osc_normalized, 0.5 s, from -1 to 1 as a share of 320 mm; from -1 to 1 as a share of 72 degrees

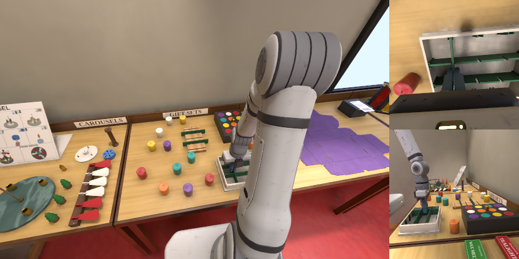R 398 -96 43, 0 0 -100, 3 -100 0, 3. Base. Camera 5 139 705, 71 -10 -69, -14 -99 0

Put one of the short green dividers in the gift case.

[0.000, -0.003, -0.007, 0.000, 0.000, 0.000, 0.56, 0.000, 0.000, 0.000]
